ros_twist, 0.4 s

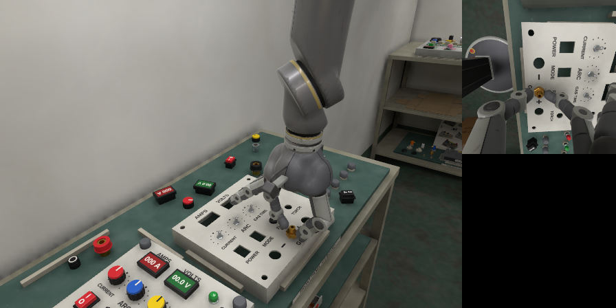R 413 91 87, 5 -1 -100, 100 -4 5, 20, tips 0 -23 176, 30 125 157, 0 20 178, -30 124 157. Base. Camera 179 510 501, 60 -65 -48, -75 -66 -5

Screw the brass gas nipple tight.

twist: {linear: {x: 0.003, y: -0.002, z: 0.000}, angular: {x: 0.01, y: 0.00, z: 2.14}}
gripper: {position: 0.020}
thumb: {thumb_x: 0.000, thumb_y: 0.000, thumb_z: 0.000}
index: {index_x: 0.000, index_y: 0.000, index_z: 0.000}
middle: {middle_x: 0.000, middle_y: 0.000, middle_z: 0.000}
ring: {ring_x: 0.000, ring_y: 0.000, ring_z: 0.000}
cmd_vel: {linear: {x: 0.000, y: 0.000}, angular: {z: 0.000}}
